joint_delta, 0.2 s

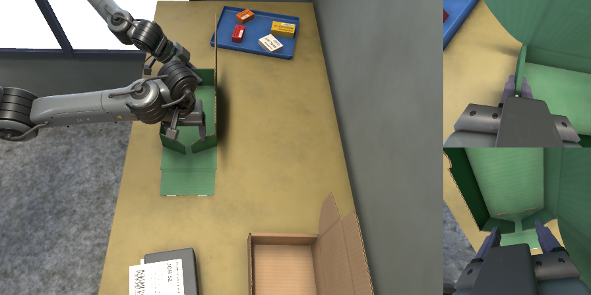R joints 12 -6 -5 87 -32 -101 -54, 486 -132 82, 0 -1 -100, 100 3 0, 75. L joints 8 22 -50 95 21 -58 36, 495 119 39, 62 1 -79, 2 -100 0, 13. Torso joints 562. Base. Camera 590 -599 800, -1 51 -86, 100 2 0

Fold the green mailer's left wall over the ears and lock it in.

R497498503504499499498501 L500493480484521512499497 B500500500
